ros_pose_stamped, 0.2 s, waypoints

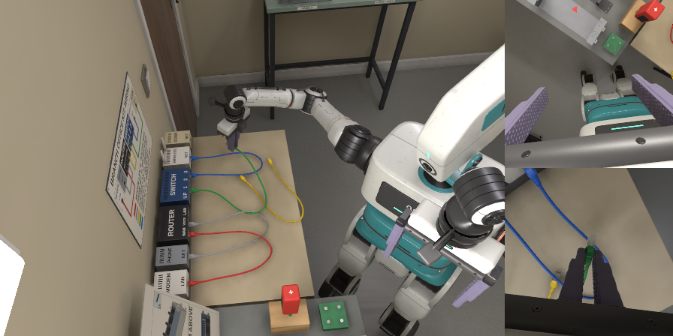R 154 -657 982, 2 -12 -99, -99 -14 0, 12. L 361 90 1378, 0 0 -100, 0 -100 0, 128. Base. Camera 764 76 2075, -42 -44 -79, -69 73 -4
right_pose: {position: {x: 0.1538, y: -0.6569, z: 0.9823}, orientation: {x: 0.755, y: -0.653, z: 0.048, w: 0.040}}
right_gripper: {position: 0.0122}
left_pose: {position: {x: 0.3611, y: 0.0904, z: 1.3777}, orientation: {x: 1.000, y: 0.000, z: 0.000, w: 0.001}}
left_gripper: {position: 0.1280}
base: {forward: 0.0000, left: 0.0000, turn_left: 0.000}

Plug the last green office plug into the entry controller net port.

right_pose: {position: {x: 0.1647, y: -0.7592, z: 0.9757}, orientation: {x: 0.918, y: -0.378, z: 0.113, w: 0.044}}
right_gripper: {position: 0.0001}
left_pose: {position: {x: 0.3611, y: 0.0901, z: 1.3775}, orientation: {x: 1.000, y: 0.000, z: 0.000, w: 0.000}}
base: {forward: -0.0001, left: 0.0000, turn_left: 0.000}
